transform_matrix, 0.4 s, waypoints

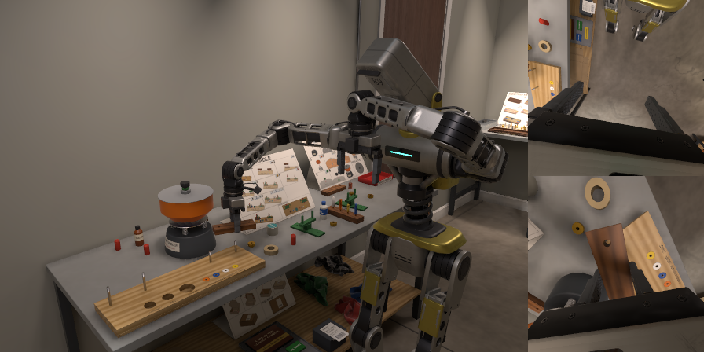R 417 -455 137, 1 0 -100, 38 92 0, 45. L 276 -38 392, 0 0 -100, 0 100 0, 110. Base. Camera 1231 661 773, -62 -72 -31, -75 66 -3
right matrix: -0.924 0.383 0.005 0.417 0.383 0.924 0.000 -0.455 -0.005 0.002 -1.000 0.137; gripper: 0.045
left matrix: -1.000 -0.002 -0.001 0.276 -0.002 1.000 -0.003 -0.038 0.001 -0.003 -1.000 0.392; gripper: 0.110
base: 0.000 0.000 0.000

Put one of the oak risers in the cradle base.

right matrix: -0.999 0.040 0.005 0.458 0.040 0.999 -0.002 -0.444 -0.005 -0.002 -1.000 0.132; gripper: 0.035
left matrix: -1.000 -0.002 -0.001 0.276 -0.002 1.000 -0.003 -0.037 0.001 -0.003 -1.000 0.392
